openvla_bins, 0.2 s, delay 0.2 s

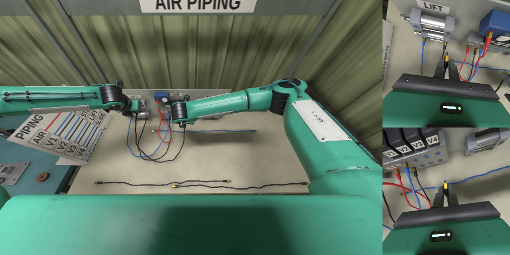R -36 -31 718, 4 13 99, 100 6 -5, 13. L -286 -84 668, -1 12 99, 100 -1 1, 13. Base. Head 0 53. Camera 691, 0 -60 -80

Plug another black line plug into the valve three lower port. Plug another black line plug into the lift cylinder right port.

121 127 151 127 127 126 0 128 127 142 128 128 128 0 128 128 128 128 128
